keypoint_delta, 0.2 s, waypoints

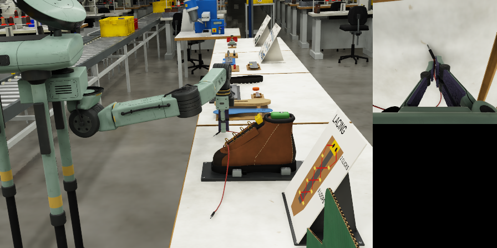R 129 614 1931, 0 100 0, 16 0 99, 2. Base. Camera 647, -1 29 96, 100 5 0

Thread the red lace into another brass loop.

R482461469497501505505501494 B500500500
